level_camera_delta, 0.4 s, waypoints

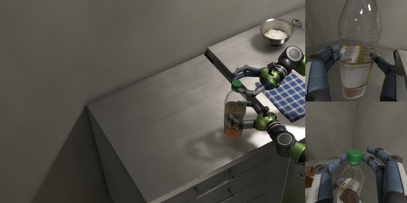R 206 1338 1307, -98 -4 -19, -18 -24 96, 37, tips 0 -28 146, 12 33 147, -12 18 150. L 204 1482 1302, -86 0 51, 51 0 86, 68, tips 0 42 145, 12 -43 147, -12 -43 147. Camera 1609, -6 73 68, 100 8 0

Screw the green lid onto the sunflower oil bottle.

R501503497499543499485t500511498i500500500m500485495 L500502501500500500485t500481497i500518498m500515498
